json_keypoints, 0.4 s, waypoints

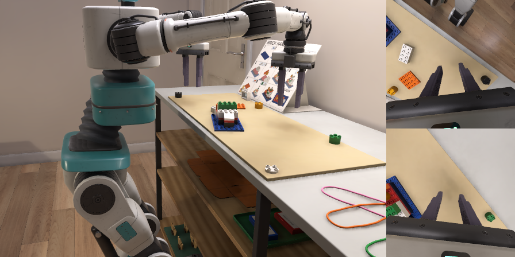R 570 -145 951, 0 0 -100, 65 -76 0, 45. L 351 241 959, 0 -1 -100, -70 72 -1, 46. Base. Camera -67 -1140 1204, 28 91 -29, 96 -29 1
{"right": {"points": [569.4, -145.6, 1070.8, 548.4, -120.3, 950.8, 591.2, -169.8, 950.7]}, "left": {"points": [350.5, 241.7, 1079.2, 327.9, 264.2, 959.0, 373.6, 217.2, 959.5]}, "base": [0.0, 0.0, 0.000]}

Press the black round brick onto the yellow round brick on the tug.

{"right": {"points": [569.6, -145.6, 1070.7, 548.5, -120.4, 950.8, 591.3, -169.9, 950.7]}, "left": {"points": [332.3, 398.1, 1053.5, 316.5, 427.0, 933.6, 347.6, 369.4, 933.5]}, "base": [-0.1, 0.0, 0.000]}
